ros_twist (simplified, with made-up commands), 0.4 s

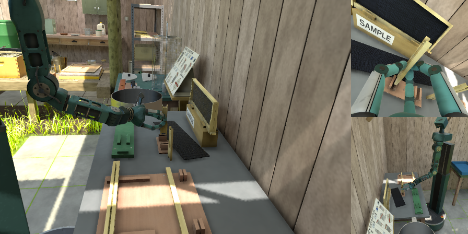R 519 -147 106, 84 -46 -27, -49 -87 -2, 7, tips 0 -15 153, 9 5 151, -9 5 150. Base. Camera -162 -922 554, 65 66 -38, 73 -68 5

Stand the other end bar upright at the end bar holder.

twist: {linear: {x: -0.006, y: 0.006, z: -0.008}, angular: {x: 0.00, y: -0.02, z: -0.04}}
gripper: {position: 0.000}
thumb: {thumb_x: 0.000, thumb_y: 0.000, thumb_z: 0.000}
index: {index_x: 0.000, index_y: 0.000, index_z: 0.000}
middle: {middle_x: -0.001, middle_y: -0.002, middle_z: 0.000}
cmd_vel: {linear: {x: 0.000, y: 0.000}, angular: {z: 0.000}}
